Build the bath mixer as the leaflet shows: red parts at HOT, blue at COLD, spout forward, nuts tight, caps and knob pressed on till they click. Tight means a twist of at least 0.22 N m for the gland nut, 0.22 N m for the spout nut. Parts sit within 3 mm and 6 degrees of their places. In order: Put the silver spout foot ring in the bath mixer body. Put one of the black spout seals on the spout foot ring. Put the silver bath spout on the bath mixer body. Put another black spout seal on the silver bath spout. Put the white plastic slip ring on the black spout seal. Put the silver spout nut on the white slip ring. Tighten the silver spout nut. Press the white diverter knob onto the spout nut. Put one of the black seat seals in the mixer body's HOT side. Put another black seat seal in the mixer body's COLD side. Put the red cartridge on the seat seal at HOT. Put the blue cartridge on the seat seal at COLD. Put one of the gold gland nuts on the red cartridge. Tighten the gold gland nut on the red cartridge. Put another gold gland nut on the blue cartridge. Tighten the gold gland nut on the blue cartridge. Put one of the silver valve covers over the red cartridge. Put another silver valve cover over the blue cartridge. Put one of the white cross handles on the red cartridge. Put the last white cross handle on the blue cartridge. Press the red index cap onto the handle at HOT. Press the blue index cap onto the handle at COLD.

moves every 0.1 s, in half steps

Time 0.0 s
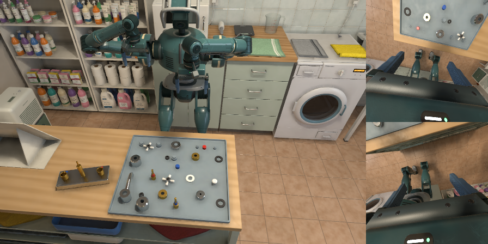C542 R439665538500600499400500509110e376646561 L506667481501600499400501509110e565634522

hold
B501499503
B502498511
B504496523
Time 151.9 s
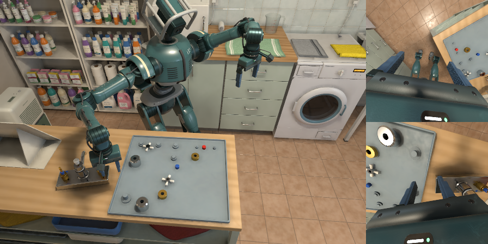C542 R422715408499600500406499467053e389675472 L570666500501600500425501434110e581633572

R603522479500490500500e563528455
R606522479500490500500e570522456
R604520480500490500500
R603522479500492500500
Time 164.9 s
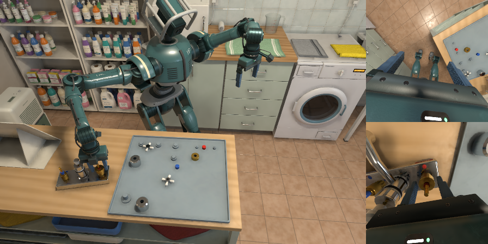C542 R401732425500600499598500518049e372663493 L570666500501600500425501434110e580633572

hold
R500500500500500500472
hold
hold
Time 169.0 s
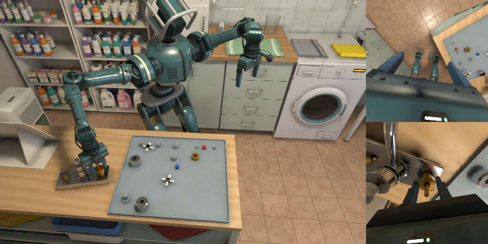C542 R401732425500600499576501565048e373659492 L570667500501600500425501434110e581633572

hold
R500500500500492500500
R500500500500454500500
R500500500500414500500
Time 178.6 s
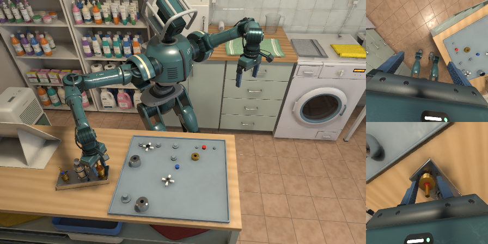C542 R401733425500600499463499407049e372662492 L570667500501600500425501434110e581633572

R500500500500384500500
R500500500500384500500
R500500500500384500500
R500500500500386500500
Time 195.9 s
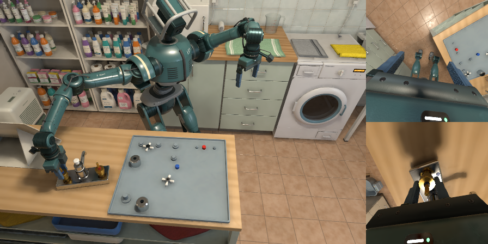C542 R362732419500600499506501600038e372662493 L570667500501600500425501434110e581633572

R500502500499604502500
R500502500498604499500
R500502500498604499500
R500502500499604502500
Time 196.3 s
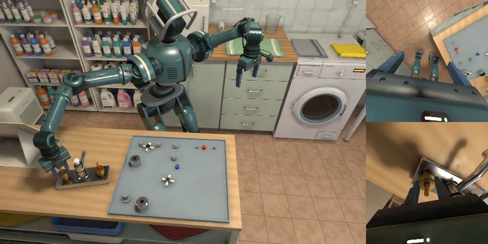C542 R362732419499600498575501567038e372660492 L570667500501600500425501434110e581633572

R500502500502604501500
R500502500500598500500
R500502500499560502500
R500502500500522500500
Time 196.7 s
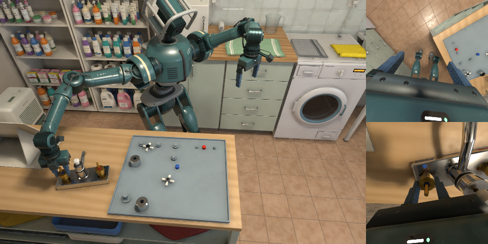C542 R361732419499600499599501516038e373659492 L570667500501600500425501434110e581633572

hold
hold
R500502500500500500515
R500502500500500500512
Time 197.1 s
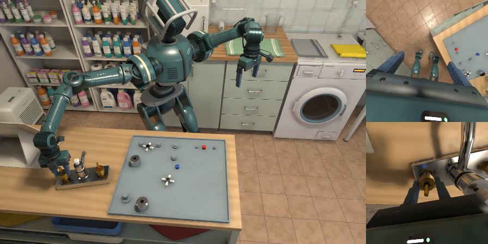C542 R361732419499600499599501515045e373659492 L570667500501600500425501434110e581633572

hold
hold
R500498500500492500500
R500498500500454500500
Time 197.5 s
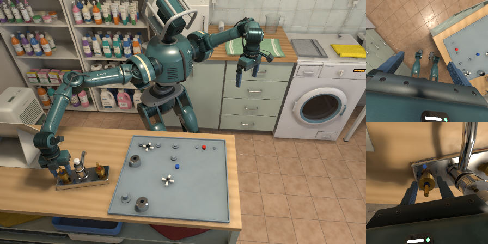C542 R362732419499600499597501522050e373659492 L570666500501600500425501434110e581633572

R500500500501414498500
R500500500503396500500
R500500500500392500500
R499500502500390500500
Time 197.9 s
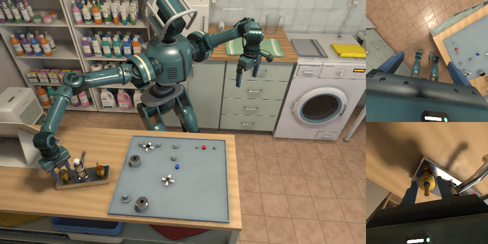C542 R362732419499600499562501578050e372660492 L570667500501600500425501434110e581633572

R499500502500390500500e495512503
R500500500500392500500
R501500498500392500500
R500500500502392501500
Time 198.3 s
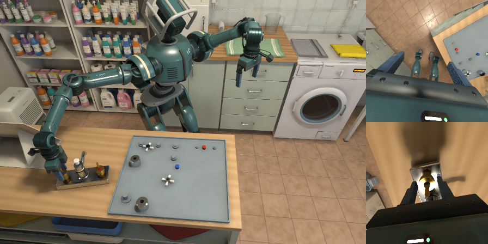C542 R362732419499600499475501597050e372662493 L570667500501600500425501434110e581633572

R500500500502390501500
R500500500500390500500
R500500500501390498500
R500500500500390500500
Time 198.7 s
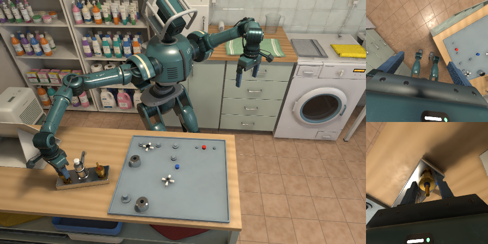C542 R361732419500600499412500547050e372663493 L570667500501600500425501434110e581633572

R500500500500392500500
R500500500500392500500
R500500500500392500500
R500500500502390501500
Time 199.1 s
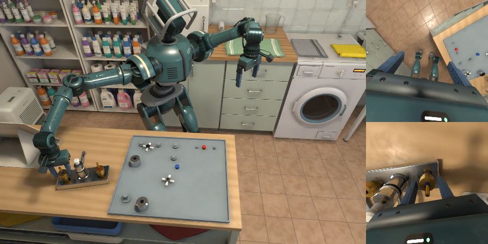C542 R362732419500600499405499468050e371663493 L570667500501600500425501434110e581633572

R500500500502390501500
R500500500500390500500
R500500500500392500500
R500500500500392500500
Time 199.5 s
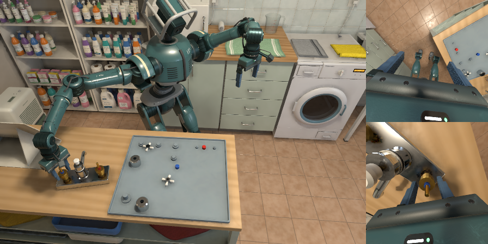C542 R362732419499600499460499408050e371664493 L570666500501600500425501434110e581633572

R500500500500392500500
R500500500500392500500
R500500500500392500500
R500500500500390500500
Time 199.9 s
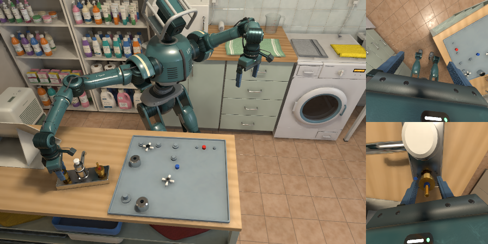C542 R362732419500600499540499408050e371664493 L570667500501600500425501434110e581633572

R500500500502392501500
R500500500502392501500e499510502
R500500500500398500500
R500500500500436500500
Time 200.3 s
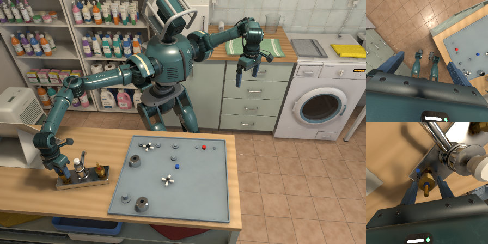C542 R362732419499600499592500461050e371666493 L570666500501600500425501434110e581633572

R500500500500478500500
hold
hold
R498500499500502500472
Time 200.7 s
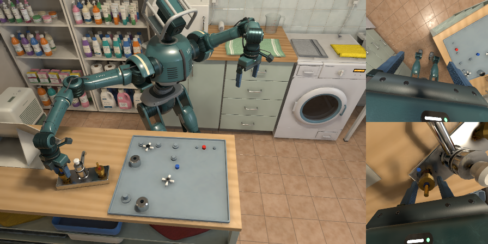C542 R362732419499600499593500464049e371666493 L570667500501600500425501434110e581633572

hold
R500500500500500500500
hold
R502500501500508500500
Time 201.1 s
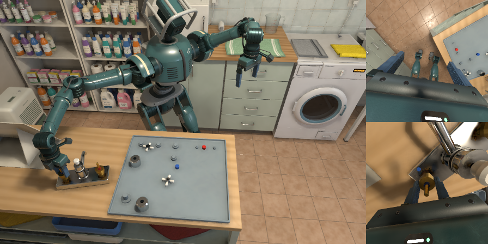C542 R361732419499600499593501464038e371666493 L570667500501600500425501434110e581633572

R502500501500546500500
R502500501500586500500
R502500501500606500500
R502500501500610500500
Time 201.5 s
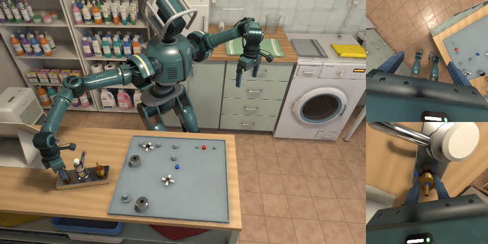C542 R361732419499600500554500416038e371665493 L570667500501600500425501434110e581633572

R502500501500608500500
R502500501500610500500
R502500501500610500500
R501500498499610502500
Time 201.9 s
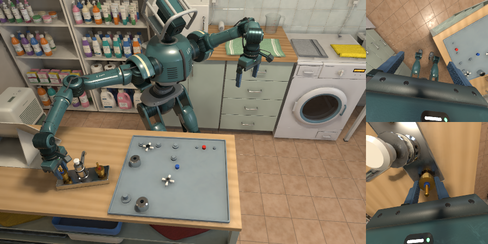C542 R361732419500600500475500403038e371664493 L570666500501600500425501434110e581633572

R501500498499610502500
R501500498497610500500
R501500498497608500500e498502503
R501500498499608502500
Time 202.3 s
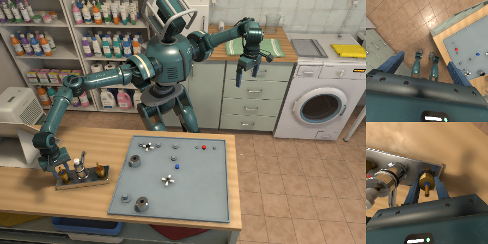C542 R361732419500600500412500453038e371664493 L570667500501600500425501434110e581633572

R501500498499608502500
R501500498499608502500
R501500498499610502500
R500500500499610502500
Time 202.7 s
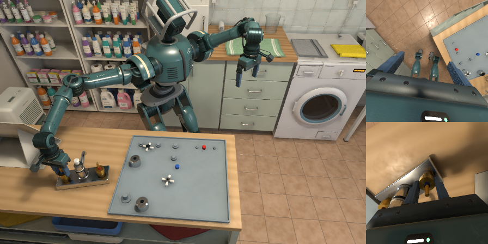C542 R362732419500600499405500533038e372663493 L570666500501600500425501434110e581633572

R500500500499608502500
R498500499500608500500
R498500499500610500500
R498500499500608500500
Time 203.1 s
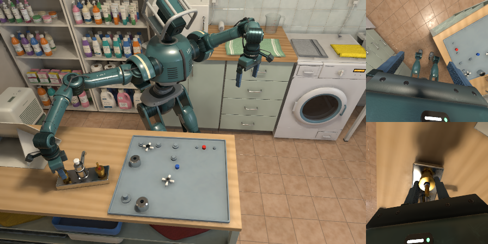C542 R362733419500600499459501591038e372662493 L570666500501600500425501434110e581633572

R500500500500610500500
R500500500502610501500
R500500500500610500500
R500500500500608500500e500500500
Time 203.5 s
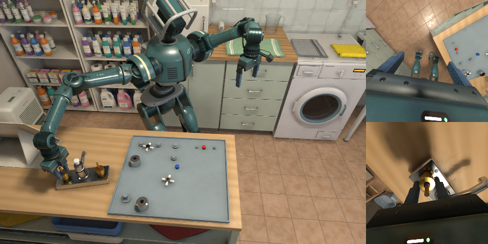C542 R362733419500600499539501592038e372661492 L570667500501600500425501434110e581633572

R500500500500608500500
R500500500500610500500
R500500500500608500500
R500500500500600500500
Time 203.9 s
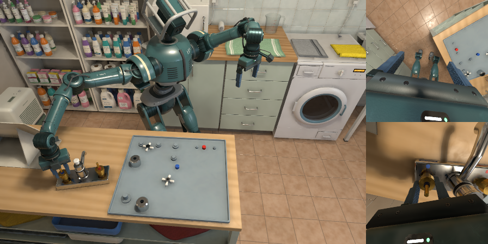C542 R362733419500600499594501535038e372660492 L570667500501600500425501434110e581633572

R500500500500564500500
hold
hold
R500500500500500500500
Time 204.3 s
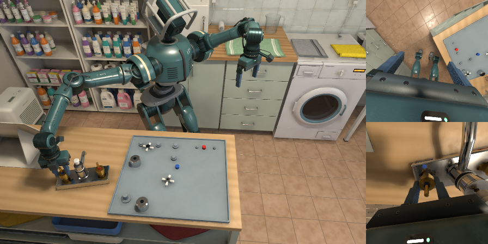C542 R361733419500600499599501517038e373660492 L570667500501600500425501434110e581633572

R500500500500500500514
R500500500500500500512
hold
hold
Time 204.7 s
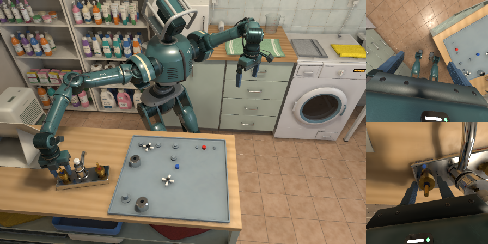C542 R362733419500600499599501517050e373660492 L570667500501600500425501434110e581633572

R499500502500492500500
R500500500500454500500
R500500500500414500500
R500502500500396500500
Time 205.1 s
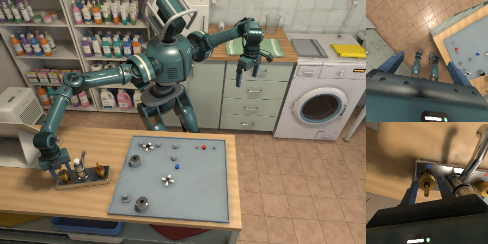C542 R361733419500600499582501557050e373660492 L570667500501600500425501434110e581633572

R500500500500392500500
R500500500500390500500
R500500500500392500500
R500500500500392500500
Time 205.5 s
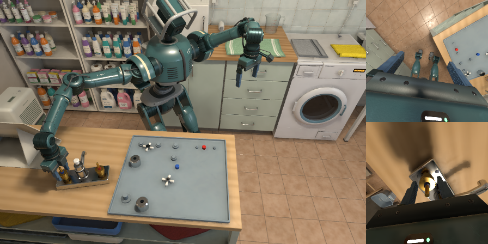C542 R361733419500600499514501599050e372661492 L570667500501600500425501434110e581633572

R500500500502390501500
R500500500502392501500
R500500500500390500500
R500500500500392500500
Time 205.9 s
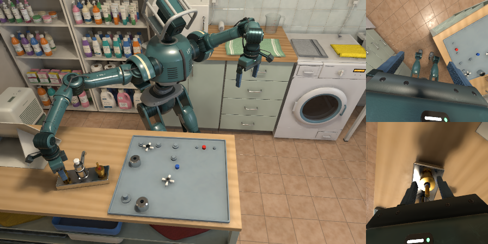C542 R361733419499600499437500578050e372662492 L570667500501600500425501434110e581633572

R500500500500392500500
R500500500501390498500
R500500500502392501500e497514500
R500500500502392501500
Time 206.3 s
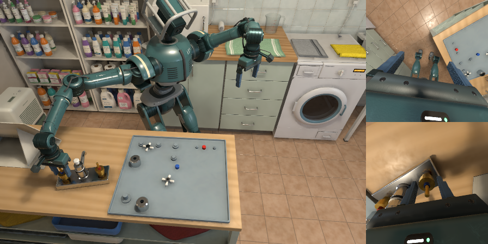C542 R361733419499600499402499517050e371663493 L570667500501600500425501434110e581633572

R501500498500390500500
R500500500500390500500
R500500500500392500500
R500500500500392500500
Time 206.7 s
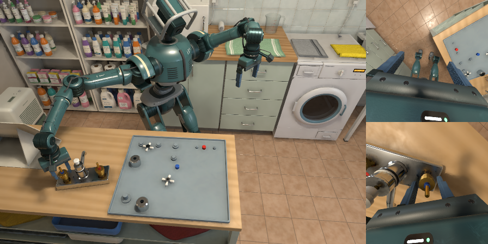C542 R362733419499600499420499439050e371664493 L570666500501600500425501434110e581633572

R500500500500390500500
R500500500502392501500
R500500500502392501500
R500500500500390500500
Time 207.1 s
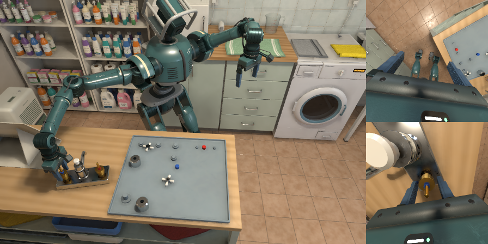C542 R362733419499600500501500400050e371665493 L570667500501600500425501434110e581633572

R500500500500392500500
R500500500500392500500
R500500500500390500500
R500500500500390500500
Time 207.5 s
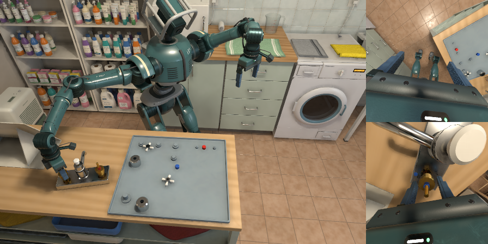C542 R362733419499600499567500425050e371665493 L570667500501600500425501434110e581633572

R500500500500400500500
R500500500500438500500
R500500500500478500500
hold
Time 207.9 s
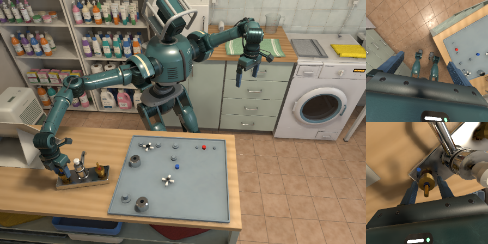C542 R362733419499600499594500465050e371665493 L570667500501600500425501434110e581633572

hold
R500500500500500500472
hold
hold
hold
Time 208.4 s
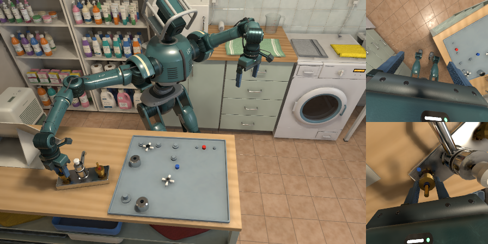C542 R361733419499600499594500466038e371665493 L570667500501600500425501434110e581633572

R500500500500508500500
R500500500500546500500
R500500500500588500500
R500500500500606500500
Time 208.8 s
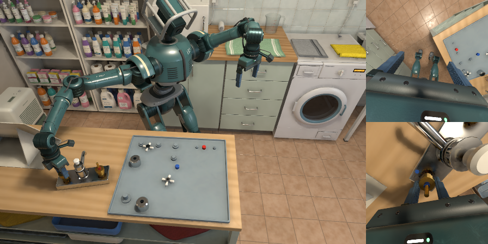C542 R361733419499600499577500436038e371665493 L570667500501600500425501434110e581633572

R500500500500608500500
R500500500500608500500e500502500
R500500500500610500500
R501500498500608500500
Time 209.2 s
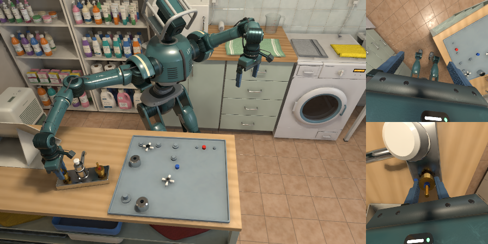C542 R361733419499600500506500400038e371665493 L570666500501600500425501434110e581633572

R501500498500608500500
R501500498500608500500
R501500498499610502500
R500500500499610502500
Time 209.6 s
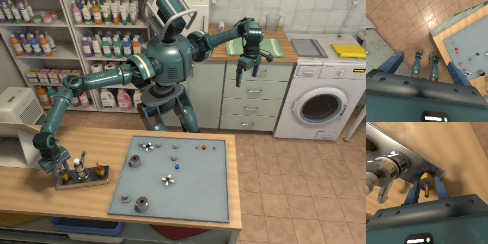C542 R361733419500600500431500428038e372664493 L570666500501600500425501434110e581633572

R501500498499608502500
R501500498499608502500
R501500498499610502500e499502502
R501500498499610502500
